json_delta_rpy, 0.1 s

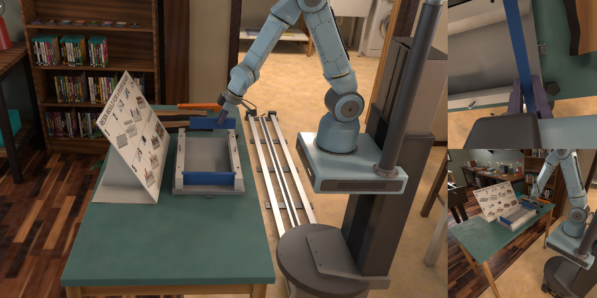R 501 -6 906, 40 1 -92, 1 -100 0, 14. Base. Camera 598 1338 1555, -7 -87 -49, -100 6 5

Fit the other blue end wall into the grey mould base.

{"arm": {"position": {"x": 1.9, "y": 0.3, "z": -0.3}, "grip": 0.09}}
